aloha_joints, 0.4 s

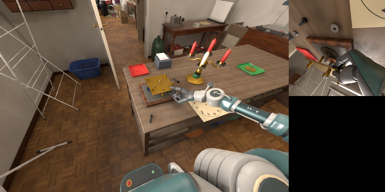R joints 110 108 -131 117 -40 25 -75, 455 -325 933, 76 61 21, 16 13 -98, 0, tips 15 41 123, 24 53 125, 6 54 124, -10 43 56, -22 42 51. Torso joints 637. Base. Head -20 50. Camera 124 -32 1354, 60 -22 -77, -34 -94 0
[1.913, 1.891, -2.283, 2.042, -0.695, 0.438, -1.316, 0.00, 0.015, 0.041, 0.123, 0.024, 0.053, 0.125, 0.006, 0.054, 0.124, -0.010, 0.043, 0.056, -0.022, 0.042, 0.051, 0.637, 0.000, 0.000, 0.000, -0.348, 0.874]

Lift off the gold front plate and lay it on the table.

[1.911, 1.894, -2.272, 2.048, -0.677, 0.437, -1.326, 0.00, 0.023, 0.088, 0.089, 0.016, 0.025, 0.109, 0.004, 0.030, 0.109, -0.010, 0.044, 0.055, -0.022, 0.042, 0.051, 0.637, 0.000, 0.000, 0.000, -0.347, 0.873]
